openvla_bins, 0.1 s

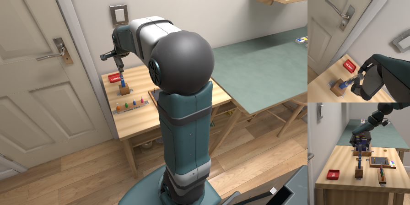R -166 -162 737, 0 66 75, -43 -68 59, 6, tips 18 32 107, 18 61 108, 7 45 63. Camera 1424, 0 -66 -75

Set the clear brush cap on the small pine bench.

128 121 120 128 128 128 0 128 128 128 128 128 128 128 128 128
